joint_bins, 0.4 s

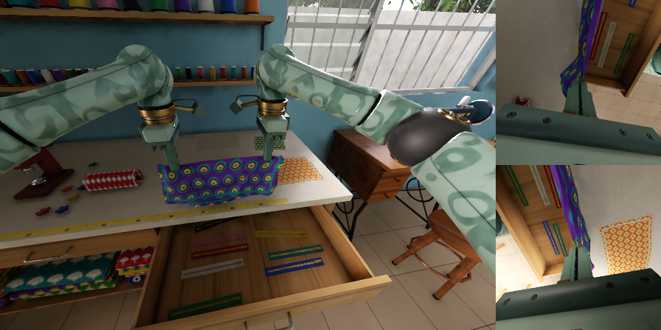R joints 114 23 -79 73 143 -134 12, 604 -139 341, 1 0 -100, 100 -1 1, 2. L joints 115 20 -82 72 143 -131 11, 602 111 339, 0 0 -100, -100 0 0, 2. Torso joints 198. Base. Head -10 35. Camera 219 -15 588, 81 -14 -58, -17 -98 0

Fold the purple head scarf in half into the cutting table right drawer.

119 144 126 169 120 143 142 0 120 144 126 170 119 143 145 9 128 128 128 128 128 128
